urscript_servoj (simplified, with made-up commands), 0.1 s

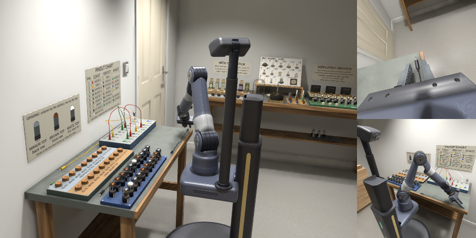R joints 57 32 103 -84 24 -73, 265 -485 42, -1 -73 -69, -100 0 1, 28. Torso joints 378. Base. Camera -168 1675 767, 21 -93 -29, -97 -23 3
servoj([0.9991, 0.5660, 1.8024, -1.4618, 0.4180, -1.2813])
rq_move(189)
set_torso([0.378])
set_base([0.000, 0.000, 0.0000])

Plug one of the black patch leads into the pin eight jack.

servoj([1.0021, 0.5767, 1.7986, -1.4875, 0.4149, -1.2555])
